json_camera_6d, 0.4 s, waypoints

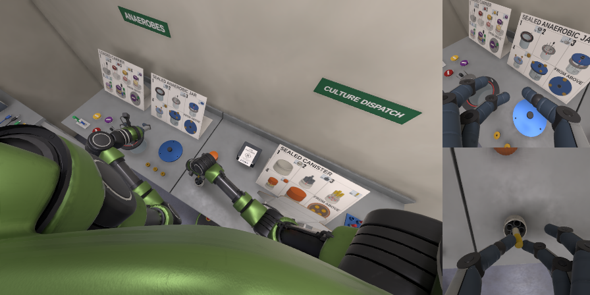R -124 152 889, 3 49 87, 89 38 -24, 23, tips 0 -9 143, 12 49 146, -12 14 146. L -387 -106 769, -16 -41 90, 99 -7 14, 33, tips 0 17 145, 12 -49 146, -12 -16 147. Base. Camera 1789, 0 -45 -89
{"right": {"position": [-0.124, 0.152, 0.889], "rotation": [0.448, -0.789, 0.422, 0.894, 0.378, -0.242], "gripper": 0.023, "thumb": [0.000, -0.009, 0.143], "index": [0.012, 0.049, 0.146], "middle": [-0.012, 0.014, 0.146]}, "left": {"position": [-0.387, -0.106, 0.769], "rotation": [-0.004, -0.911, -0.412, 0.987, -0.070, 0.144], "gripper": 0.033, "thumb": [0.000, 0.017, 0.145], "index": [0.012, -0.049, 0.146], "middle": [-0.012, -0.016, 0.147]}, "base": [0.000, 0.000, 0.000]}

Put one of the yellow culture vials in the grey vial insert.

{"right": {"position": [-0.120, 0.165, 0.920], "rotation": [0.449, -0.770, 0.453, 0.890, 0.343, -0.300], "gripper": 0.009, "thumb": [0.000, -0.004, 0.141], "index": [0.012, 0.050, 0.147], "middle": [-0.012, 0.007, 0.143]}, "left": {"position": [-0.387, -0.106, 0.769], "rotation": [-0.005, -0.911, -0.412, 0.987, -0.070, 0.144], "gripper": 0.033, "thumb": [0.000, 0.017, 0.145], "index": [0.012, -0.050, 0.147], "middle": [-0.012, -0.016, 0.146]}, "base": [0.000, 0.000, 0.000]}
